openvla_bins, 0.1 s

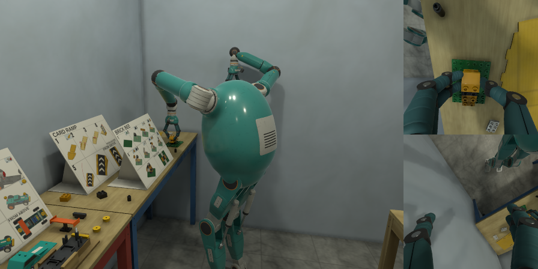R 219 -333 2008, -2 97 25, -65 17 -74, 126, tips 0 -75 146, 12 74 147, -12 74 147. L -199 15 1909, -1 97 24, -97 -7 23, 26, tips 0 22 145, 12 -21 146, -12 -21 146. Base. Camera 568, 2 -97 -26

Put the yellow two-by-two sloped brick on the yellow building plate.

128 128 128 128 128 128 255 128 128 128 128 128 128 128 128 128 128 129 129 128 128 128 23 128 128 128 128 128 128 128 128 128 128 128 128
